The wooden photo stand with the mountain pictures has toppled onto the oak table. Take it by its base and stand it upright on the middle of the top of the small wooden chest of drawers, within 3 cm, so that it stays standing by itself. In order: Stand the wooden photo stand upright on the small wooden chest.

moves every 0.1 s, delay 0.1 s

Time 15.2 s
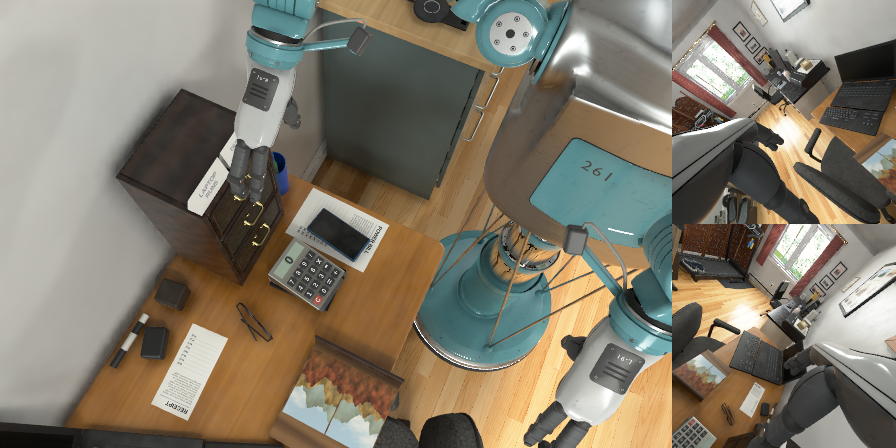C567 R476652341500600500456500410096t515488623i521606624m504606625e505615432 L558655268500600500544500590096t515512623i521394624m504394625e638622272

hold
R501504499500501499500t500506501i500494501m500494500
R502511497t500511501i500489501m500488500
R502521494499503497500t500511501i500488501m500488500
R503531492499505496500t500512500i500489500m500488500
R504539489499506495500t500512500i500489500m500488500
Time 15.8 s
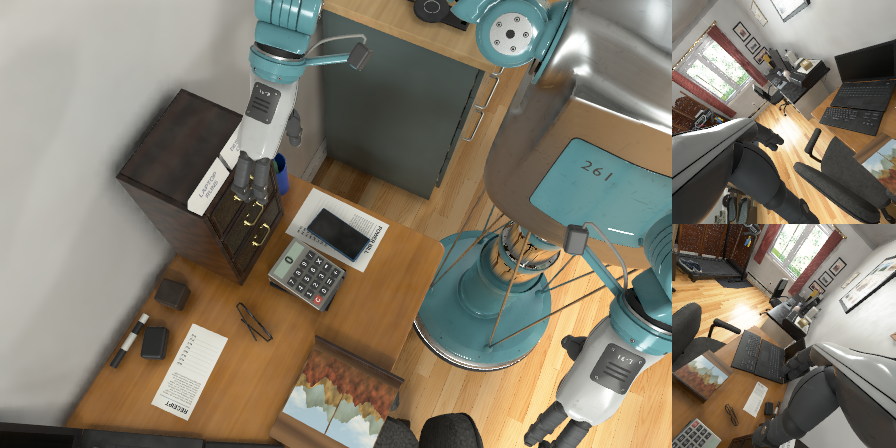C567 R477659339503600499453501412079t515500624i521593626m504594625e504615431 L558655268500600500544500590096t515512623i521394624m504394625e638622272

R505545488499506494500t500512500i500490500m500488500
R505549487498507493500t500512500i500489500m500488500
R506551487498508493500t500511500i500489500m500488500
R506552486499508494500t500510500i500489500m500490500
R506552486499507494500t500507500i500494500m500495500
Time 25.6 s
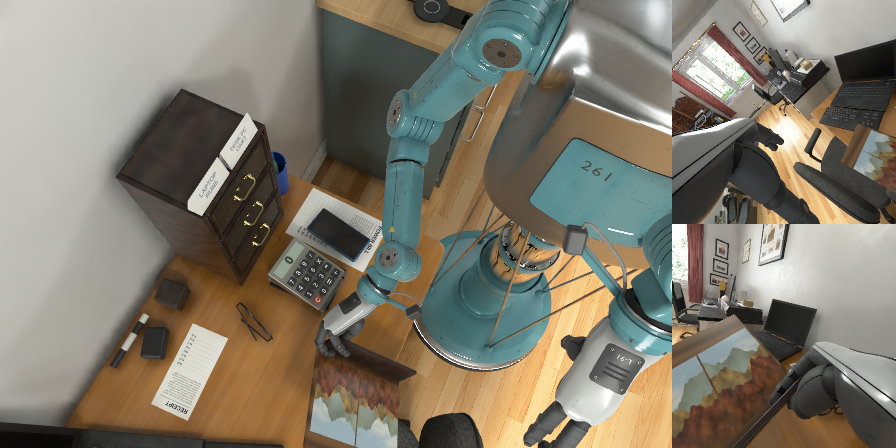C567 R500767296495582443406477475000t494549617i519535619m505561625e536718400 L558655268500600500544500590096t515512623i521394624m504394625e638622272

R513485489489487499500e518505504
R512479488487486499500e514503504
R509474489486487498500t524529486m500485493e506501504
R506472491486489498500e498499504
R503469492486490497500e491497505
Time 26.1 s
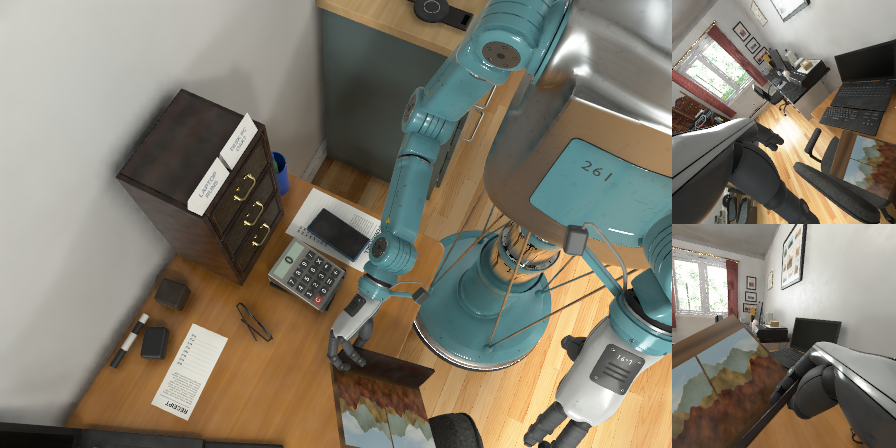C567 R507758290511570429413471459000t494549617i519535618m506561625e542720403 L558655268500600500544500590096t515512623i521394624m504394625e638622272

R500466493486491496500e486495505
R497462495485492495500e483494506
R493457498483494494500e481493507
R488450501482497493500e482492508
R481443506480501493500e487493509
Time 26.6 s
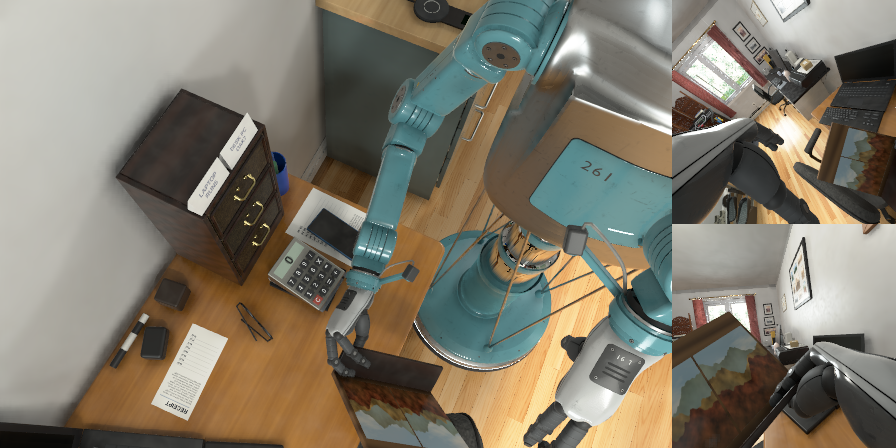C567 R507738286526549417418465454000t494551616i519533618m507561625e535717406 L558655268500600500544500590096t515512623i521394624m504394625e638622272

R473438512478506493500e497497508
R467437520477511493500e511502505
R462440527478515494500e523508499
R461449531480518495500e531511492
R464460532483518497500e532511487
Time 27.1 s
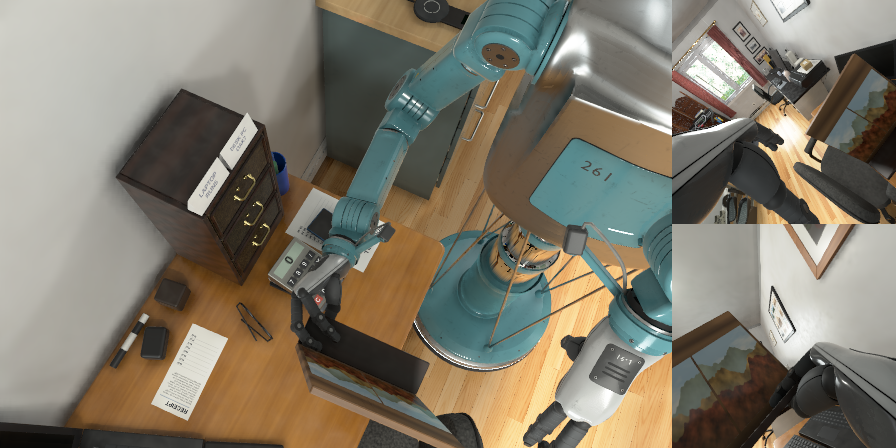C567 R491705293517512402410461480000t494551616i519533617m507561625e536717409 L558655268500600500544500590096t515512623i521394624m504394625e638622272

R469469529486517499500e525509487
R474477525489515500500e513505492
R478483522491513500500e498499504
R479486522492513499500e484493516
R480488523493513499500e479490520
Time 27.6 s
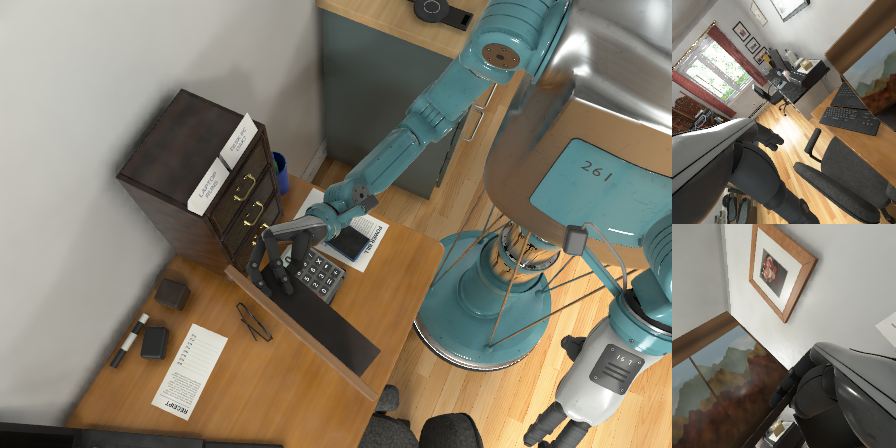C567 R475689308489489401409462514000t494552616i519533617m507560625e545720406 L558655268500600500544500590096t515512623i521394624m504394625e638622272

R481490522493512500500e480490517
R481490522493512501500e484491512
R482491522494511502500e488493509
R484492521494510502500e491494507
R486494519495509501500e493496505
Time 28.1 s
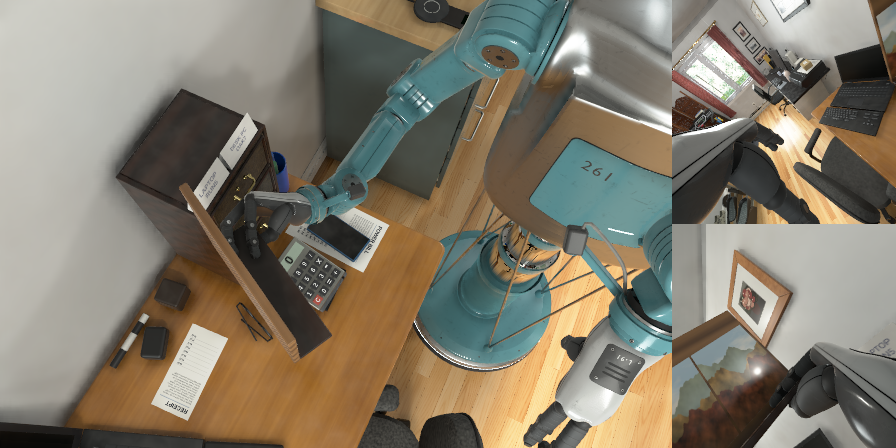C567 R463683320468478408415463538000t494552616i519533617m507560625e536715414 L558655268500600500544500590096t515512623i521394624m504394625e638622272

R489496515496508501500e495497503
R493498511497506501500e498499501
R496498506e499500500
R499498502499501500500
R500499500
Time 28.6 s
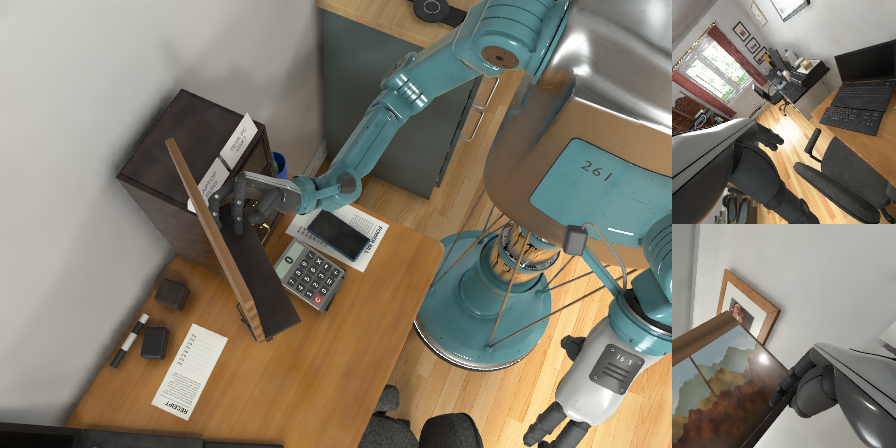C567 R458681328458472414421464550000t494552616i519533617m507560625e533713416 L558655268500600500544500590096t515512623i521394624m504394625e638622271

hold
hold
R500498506499502499500
R499496513499505499500
R498494521499507500500
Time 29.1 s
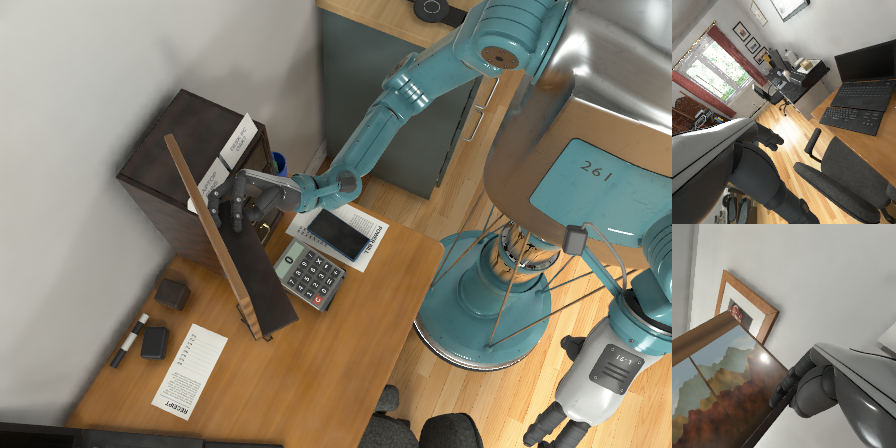C567 R457680329456473415422465552000t494552616i519532617m507560625e534713416 L558655268500600500544500590096t515512623i521394624m504394625e638622272

R497493527499509500500
R496492534499512499500
R496490540498514499500e514499511
R495489546498515499500e515498513
R495490549498516499500
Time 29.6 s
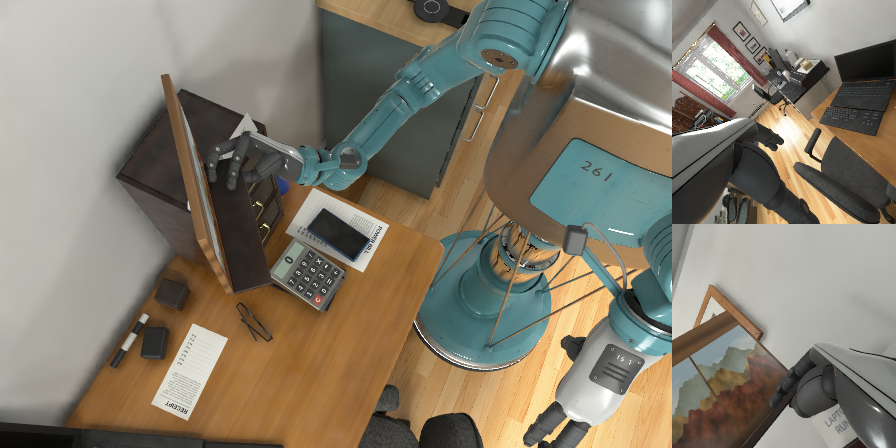C567 R455676347439473425434466567000t494552616i519532617m507560625e540714421 L558655268500600500544500590096t515512623i521394624m504394625e638622272

R495492550498517499500
R495493550499517499500
R495495551499517499500
R495497551498517499500
R495498551498516499500
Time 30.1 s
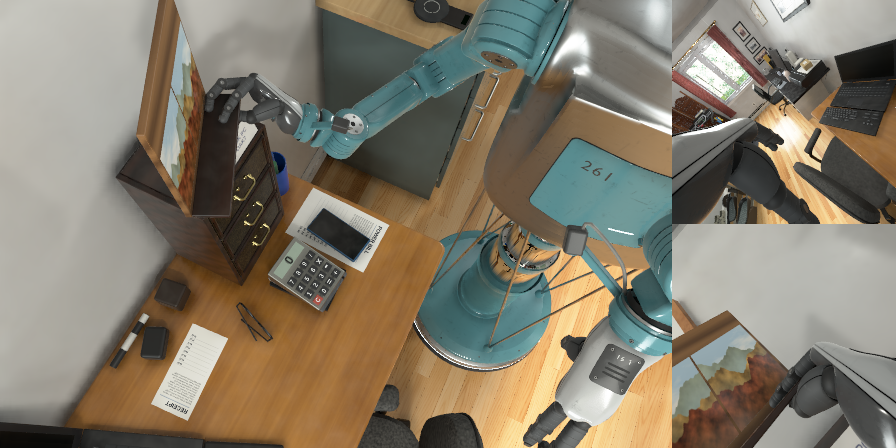C567 R451673375419474447456468584000t494552616i519532617m507560625e549713426 L558655268500600500544500590096t515512623i521394624m504394625e638622271

R496499550498516499500e509498507
R496501550499517499500
R495505548499516499500
R495520537499513500500e506501499
R495536523499509500500e500498503
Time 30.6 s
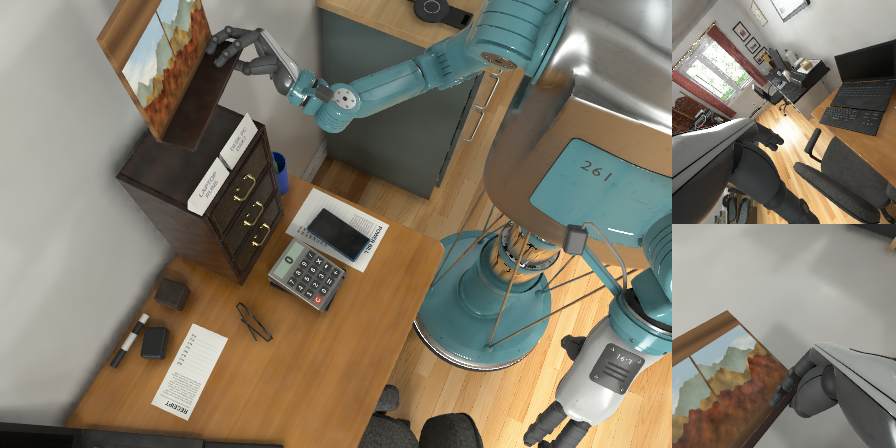C567 R448675402407475473481470593000t494552616i519532617m507560625e554712429 L558655268500600500544500590096t515512623i521394624m504394625e638622271

R496543508499505500500e497499501
R497541499e497503495
R498535495
R498529495
R498521497
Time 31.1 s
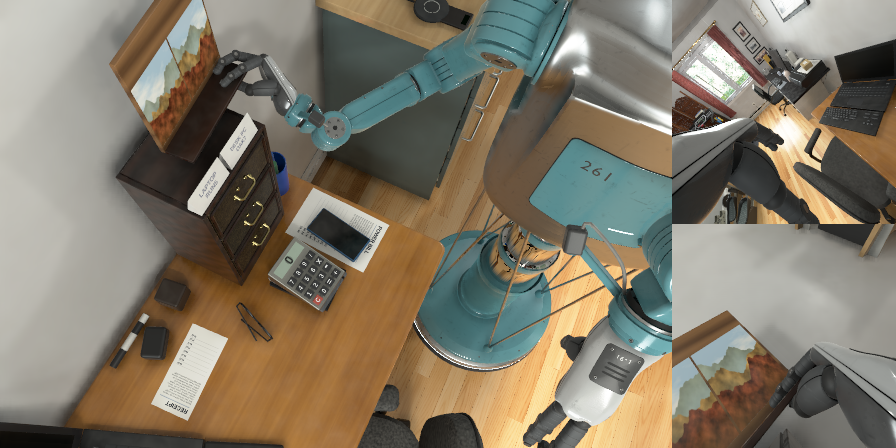C567 R446696405405475479487470594000t494552616i519532617m507560625e554712428 L558655268500600500544500590096t515512623i521394624m504394625e638622272

R499515498
R500507499
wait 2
R500501500
Rt524522490i499496497m498486494
Rt523516495i500500499m498489496
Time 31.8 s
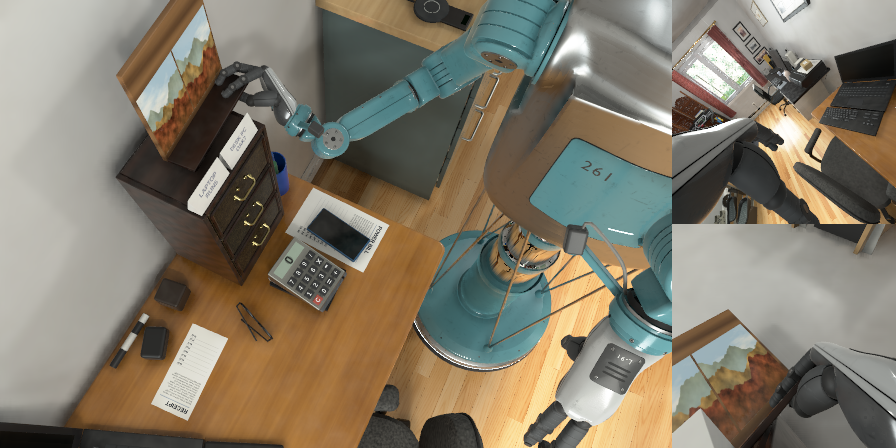C567 R445701405406475479487470595000t494552616i519533617m507561625e553714426 L558655268500600500544500590096t515512623i521394624m504394625e638622272

R500501500501501500500t522510499i500504502m497491497
R500501500507504498500t522505502i501506504m497493497
R500502500513507496500t521503503i501506504
R500502501516508495500t521503502i501504502m499494497
R501503501517509495500t520503502i500499500m499494498
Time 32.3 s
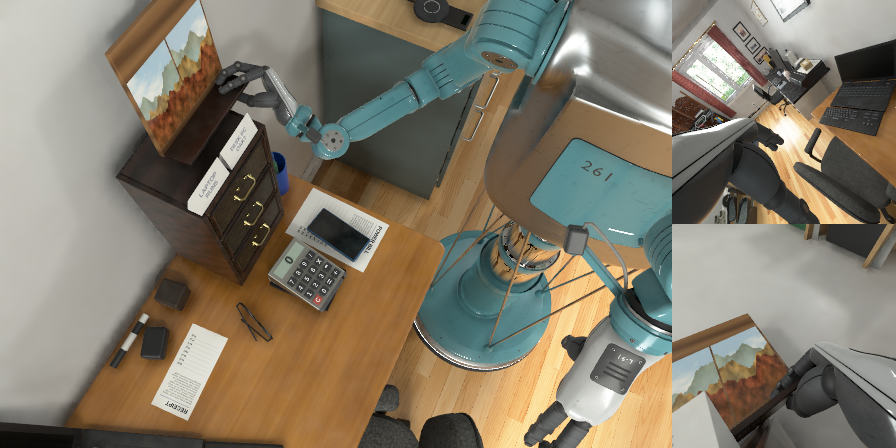C567 R446702405403480483492459591000t496548619i521543623m505561626e553714425 L558655268500600500544500590096t515512623i521394624m504394625e638622272

R501502501517509495500t518504501m499495498
R501502500517508495500t515505501i499494498m499496499e499498503
R500502500517508495500t512506500m500498499
R500503500517508495500t508506499i499495498m500499499
R500502500511505497500t502504499i500499500m500500499
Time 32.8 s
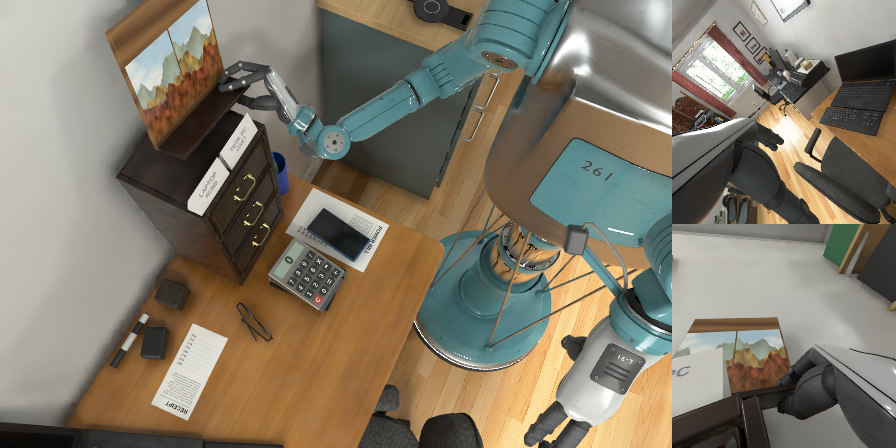C567 R446703405400493494500432574000t503539623i521547625m504561626e553713426 L558655268500600500544500590096t515512623i521394624m504394625e638622272

R500502500t499502499i500502501m500501500
Rt499501499i500502501
Rt499500499i500502500m500502500
Rt500499499i500502500m500503500
Rt502495500i500508500m500506500
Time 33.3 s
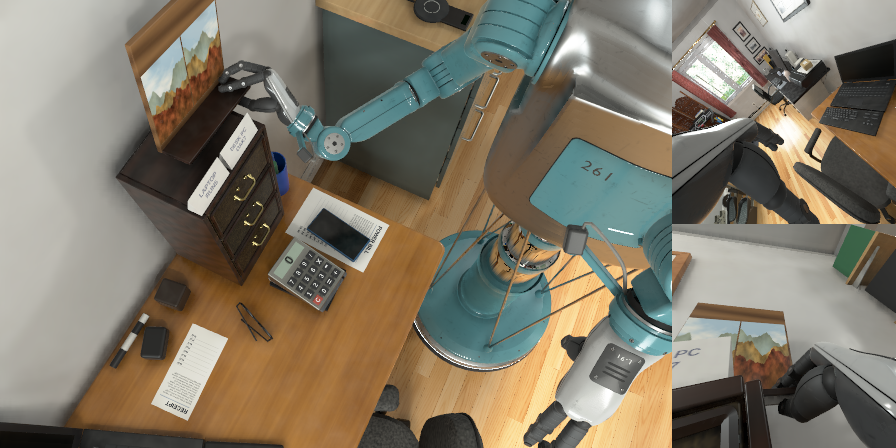C567 R446704405400495497501428569003t501538622i521549625m504563626e554714426 L558655268500600500544500590096t515512623i521394624m504394625e638622272

Rt509488501i501520499m500510500
Rt511484502i500523499m500514500
Rt509489502i500516500m500510500
Rt505495501i499506501m500505499
Rt503499500
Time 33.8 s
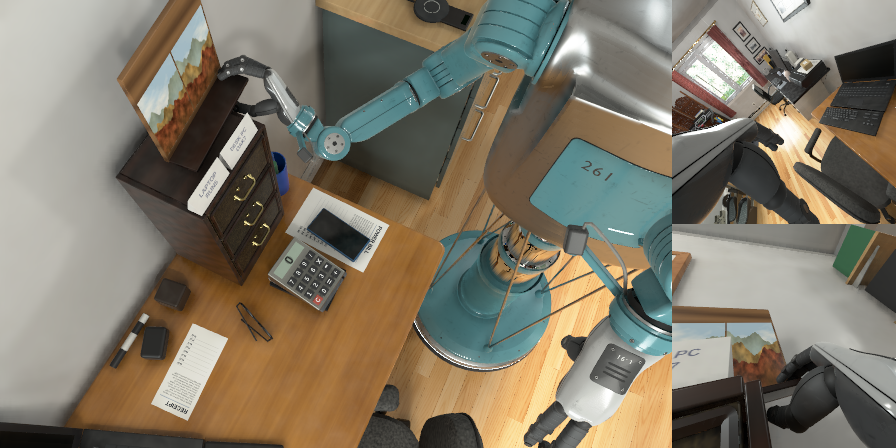C567 R446704405400495497501428569038t513523624i521572625m504578626e554714426 L558655268500600500544500590096t515512623i521394624m504394625e638622272

Ri500499500
Rm500499500
R500500501
R500500507502498500500m500498500
R501499513504496499500m500498500
R503499522507493499500m500498500
R503499529510491499500
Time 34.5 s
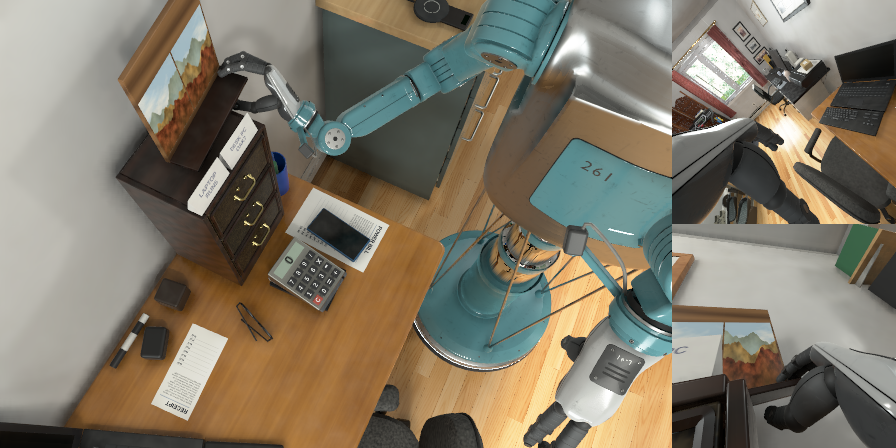C567 R446704408400496494499426567037t515523624i521572625m504577625e554712429 L558655268500600500544500590096t515512623i521394624m504394625e638622272

R503498534512489499500m500499500
R503495534512488499500m500498500
R500490523511489499500m500497500
R497485511510491500500m500497500
R496486502508493500500
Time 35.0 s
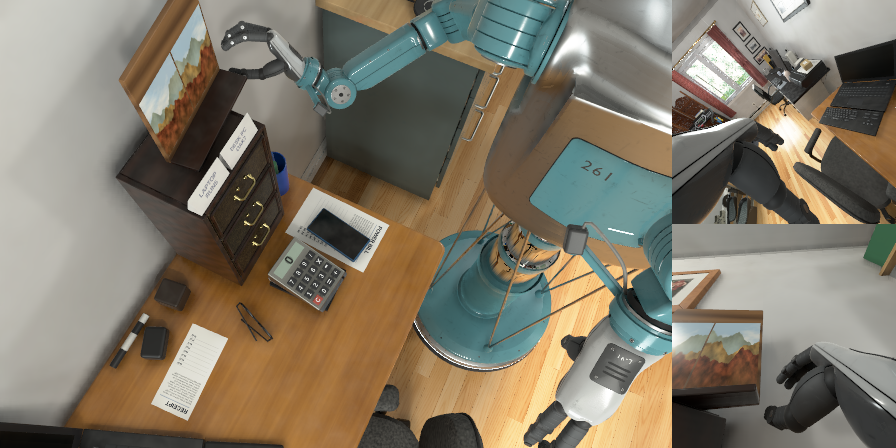C567 R447702423403501474486414549035t515522624i521572625m504574625e557696448 L558655268500600500544500590096t515512623i521394624m504394625e638622271

R497489500505495500500
R499494500
hold
hold
hold
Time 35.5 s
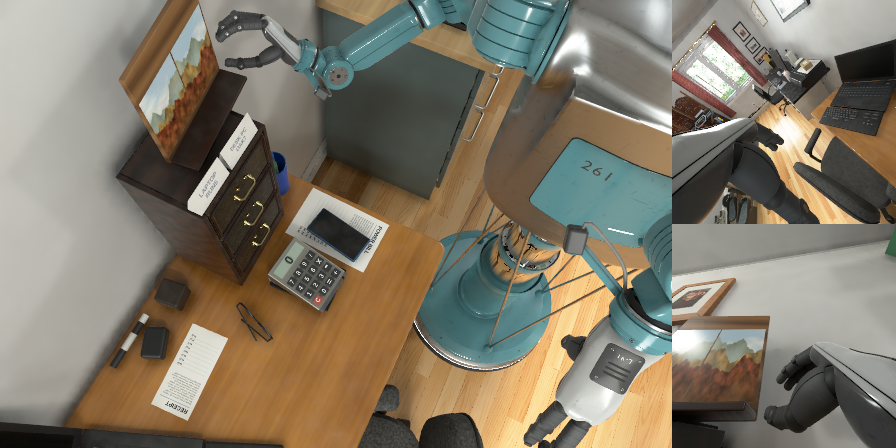C567 R446697423406503467483410541035t515522624i521572625m504572625e555690452 L558655268500600500544500590096t515512623i521394624m504394625e638622272

R498500495
R497500489
R496501484
R495501482
R494501480
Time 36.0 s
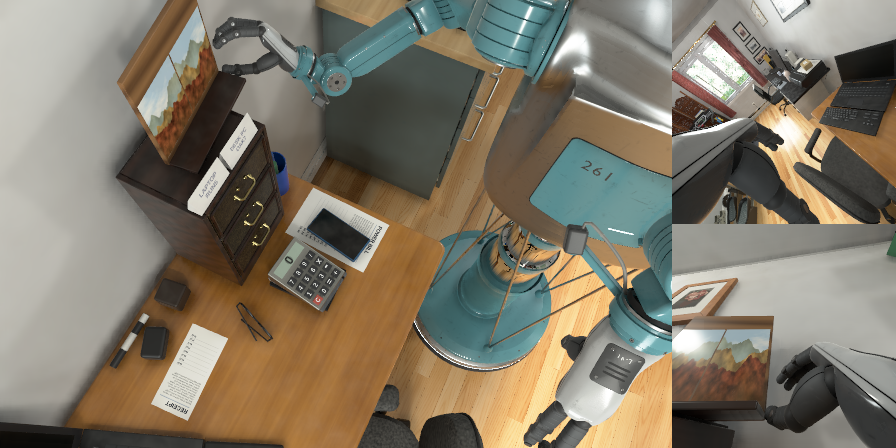C567 R445697418405503467483411541034t514523624i521572625m504572625e554692451 L558655268500600500544500590096t515512623i521394624m504394625e638622272

R494500480t501499501
R495500481
R496501482t502499501
R496501484
R496500488t502498500
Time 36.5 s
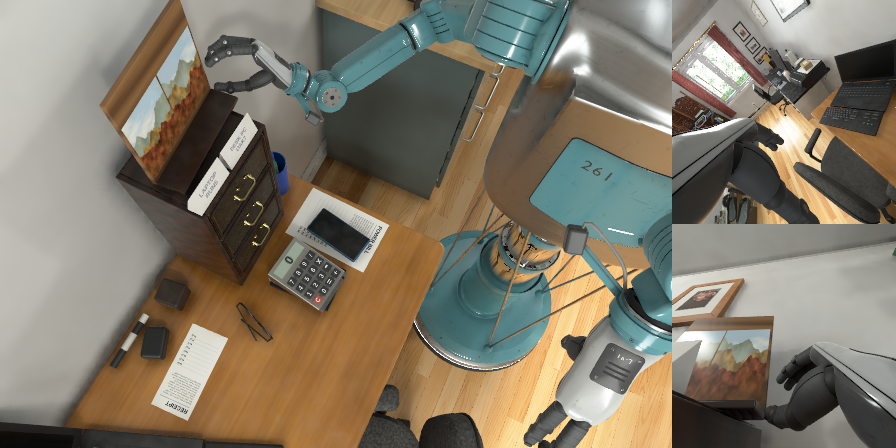C567 R443698409405503467483410541034t514523625i521572625m504572625e551697446 L558655268500600500544500590096t515512623i521394624m504394625e638622272

R498500493
hold
hold
hold
R505501506
R512501512
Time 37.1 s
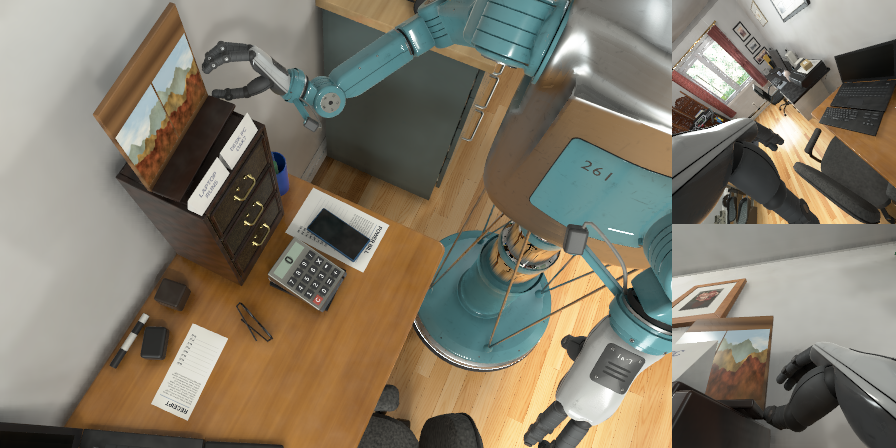C567 R442698406406503467483410541035t515522625i521572625m504572625e550699445 L558655268500600500544500590096t515512623i521394624m504394625e638622272

R520501520500500501500t499500500
R525501525t499498500i500503500m500503501
R527502527t499492500i500508500m500508501
R525502525i500508500m500508500
R520502520e522493504
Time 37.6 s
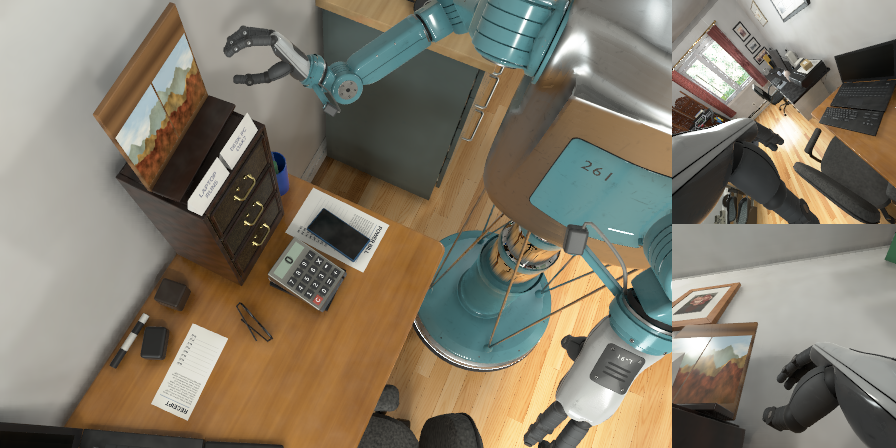C567 R452698416406503467483410541042t515519625i521575626m504575626e560693450 L558655268500600500544500590096t515512623i521394624m504394625e638622272

R514501513e517498500
R507500506
R502500502
hold
hold
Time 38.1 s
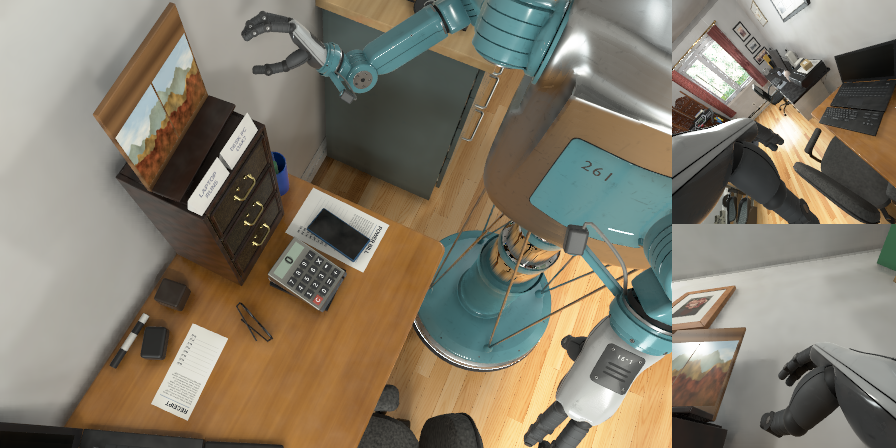C567 R459699423406502467484410541052t515514625i521580625m504581625e567691451 L558655268500600500544500590096t515512623i521394624m504394625e638622272

hold
hold
hold
hold
hold
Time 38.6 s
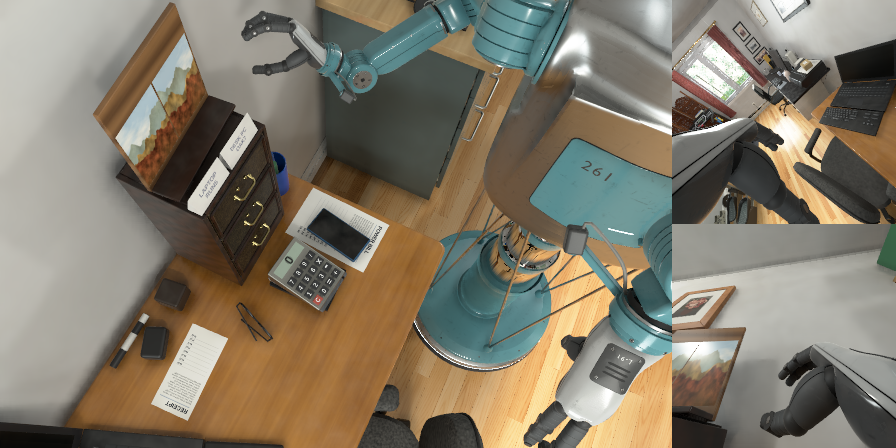C567 R459699423406502467484410541052t515514625i521580625m504581625e567691451 L558655268500600500544500590096t515512623i521394624m504394625e638622272

hold
hold
hold
hold
hold
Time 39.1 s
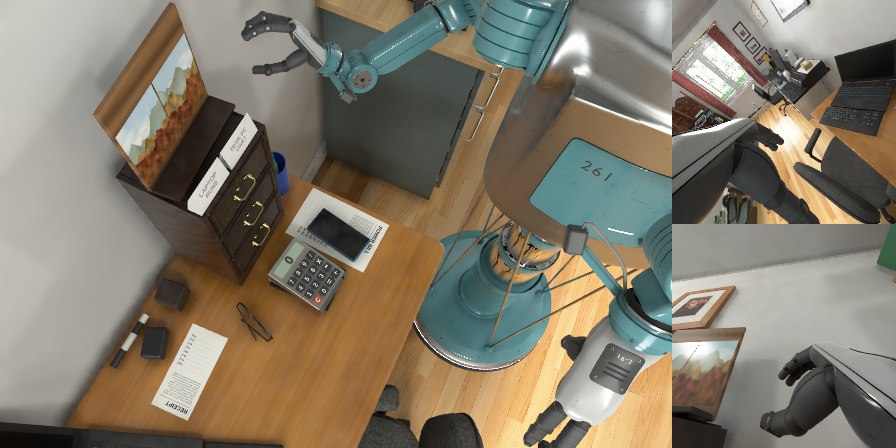C567 R459699423406502467484410541052t515514625i521580625m504581625e567691451 L558655268500600500544500590096t515512623i521394624m504394625e638622272

done
